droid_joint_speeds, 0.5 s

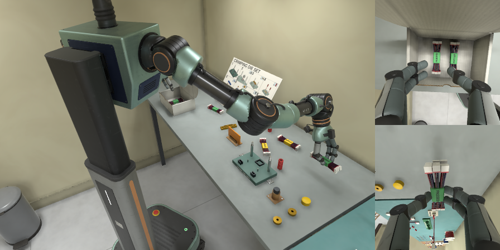R joints 4 57 65 37 -84 10, 355 -717 112, -16 -32 -93, 88 -47 0, 20, tips 0 -18 145, 12 19 146, -12 18 146. L joints 25 5 81 13 -91 60, 606 237 129, 25 -15 -96, -50 -87 0, 38, tips 0 28 145, 12 -27 147, -12 -27 146. Torso joints 820. Base. Camera -511 -710 815, 66 50 -56, 55 -83 -9

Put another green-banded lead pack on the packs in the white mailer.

[-0.02, 0.01, 0.04, 0.01, -0.01, 0.01, 0.96, 0.000, 0.000, 0.000, 0.000, 0.000, 0.000, 0.000, 0.000, 0.000, -0.01, 0.00, 0.01, 0.01, -0.02, 0.01, 0.70, 0.000, 0.000, 0.000, 0.000, 0.000, 0.000, 0.000, 0.000, 0.000, 0.000, 0.000, 0.000, 0.000]
